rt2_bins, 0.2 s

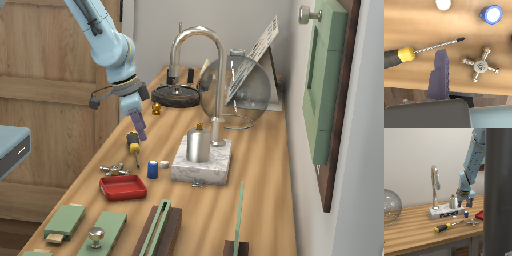R 532 24 950, 36 9 -93, 22 -98 -1, 72. Base. Camera 791 -1356 1415, -9 94 -32, 99 12 6

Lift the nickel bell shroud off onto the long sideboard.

0 164 140 142 127 127 106 0 128 128 128
